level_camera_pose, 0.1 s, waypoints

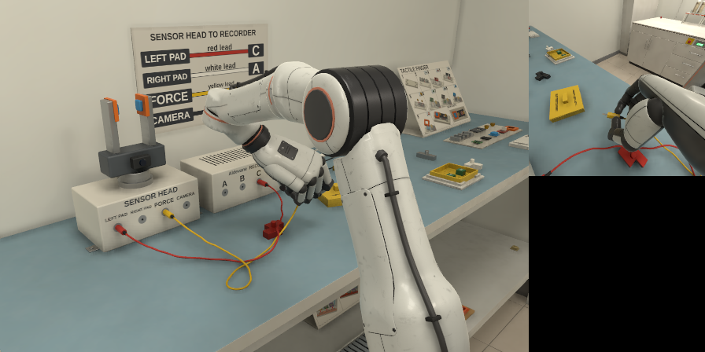R 93 406 971, 16 87 47, 92 5 -40, 0, tips 24 51 154, 26 79 156, 10 64 90, -14 61 80, -31 59 73. Base. Camera 488, 0 35 94, 100 1 0
R523602493516587547592505460000t500500500i500500500m500500500r500500500l500500500 B500500500

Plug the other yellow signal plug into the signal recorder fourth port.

R523601504498586550599508489001t501508497i501492496l501501499
